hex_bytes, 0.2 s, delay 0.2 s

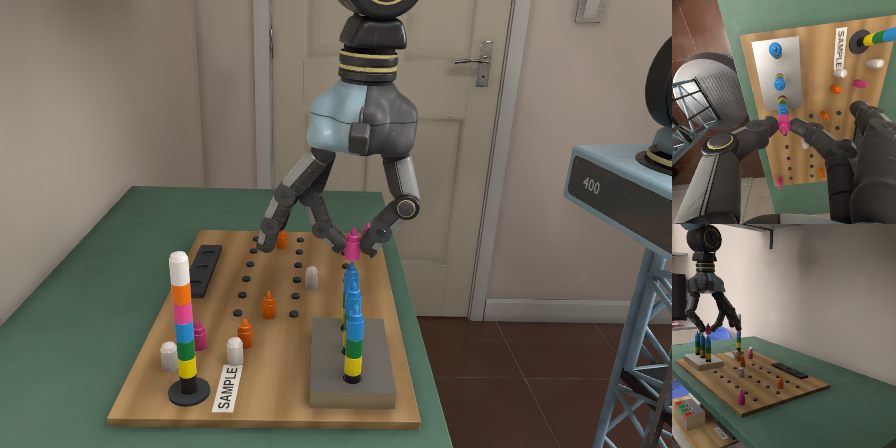R 29 267 604, -3 100 0, -99 -3 14, 13, tips 0 -19 175, 30 94 176, 0 17 178, -30 96 176. Camera 425, 1 39 92, 100 -3 0

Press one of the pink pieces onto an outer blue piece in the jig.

8007FD85F800800800FFB8008417DA8008008008007997CD800800800
